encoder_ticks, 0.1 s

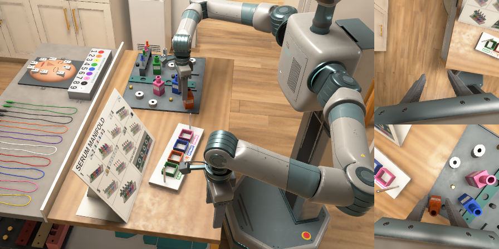R joints 76 52 -83 122 -98 88 -115, 501 -241 90, -1 5 -100, 8 -100 -5, 56. L joints 104 70 -89 95 -84 103 -154, 554 519 278, 0 0 -100, 0 -100 0, 71. Torso joints 760. Base. Camera 754 1086 1181, -15 -71 -69, -98 19 2
2915,2641,1100,3437,934,3054,739,56,3228,2847,1036,3131,1092,3223,293,71,760,0,0,2048

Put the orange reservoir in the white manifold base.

2911,2646,1099,3441,930,3051,740,56,3227,2847,1036,3131,1092,3223,293,71,760,0,0,2048
